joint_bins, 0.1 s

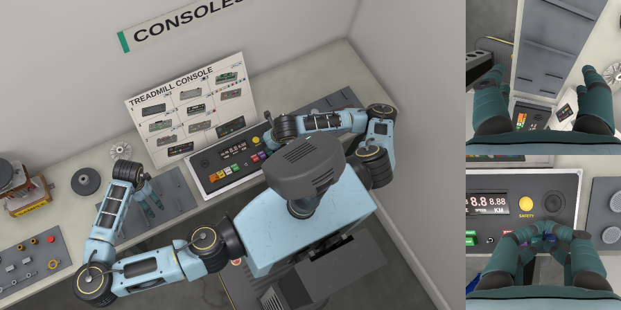R joints 41 47 -67 132 43 -96 163, 368 -130 76, 24 0 -97, 1 -100 0, 0, tips 19 -2 129, 19 8 130, -19 5 129, -19 -5 129. L joints 69 87 -79 125 -97 83 55, 367 342 131, 0 0 -100, 96 28 0, 112, tips 19 66 131, 19 -66 131, -19 -66 131, -19 66 131. Torso joints 676. Base. Camera -118 263 1435, 34 -17 -92, -45 -89 0

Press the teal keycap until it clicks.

126 128 126 125 124 132 127 0 128 123 131 128 136 132 128 136 132 128 121 132 128 128 128 128 128 128 128 255 128 128 128 128 128 128 128 128 128 128 128 128 128 128 128 128
